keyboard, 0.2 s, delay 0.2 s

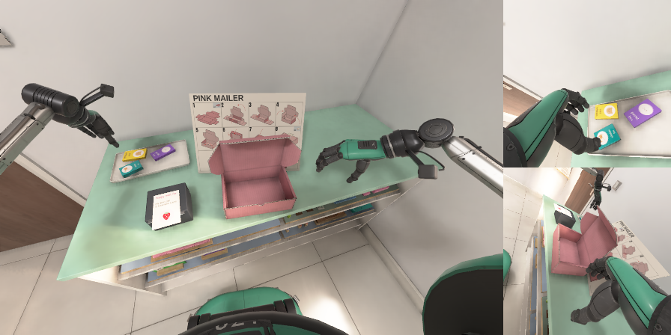R 258 388 321, -16 99 6, -93 -17 34, 81, tips 16 -1 125, 21 95 125, 4 94 126, -13 95 122, -28 96 107. L -476 375 459, 7 99 10, 66 2 -75, 62, tips 15 -8 124, 21 -86 125, 4 -85 125, -12 -86 121, -27 -88 109. Base. Head -8 42. Camera 540, 1 75 66, 100 -2 0

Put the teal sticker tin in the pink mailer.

R> a1 s1 x1 L> f19
